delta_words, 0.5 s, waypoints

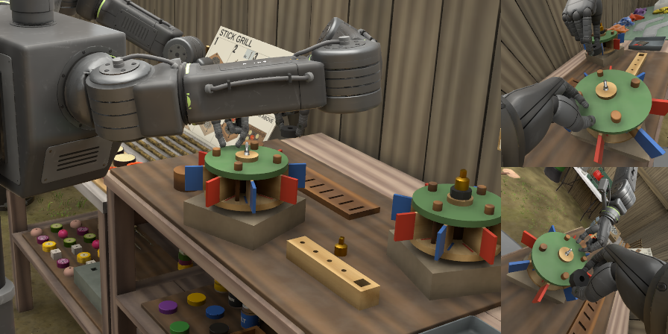R 88 487 1478, 0 100 0, -72 0 69, 18, tips 12 17 104, 12 58 105, 5 37 53, -9 35 47, -18 35 43. L -22 544 1550, 0 91 -42, -100 0 -1, 9, tips 13 -24 104, 13 -54 105, 5 -37 63, -8 -33 56, -18 -33 50. Base. Camera 705, 1 36 93, 100 -3 0

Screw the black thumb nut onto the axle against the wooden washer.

R left 79 down 11 away 19 ccw 24 close 15t501516496i502485496m500500501r500500500l500500500 L right 0 close 1t500500501i500500500m500500500r500500500l500500500 B500500500
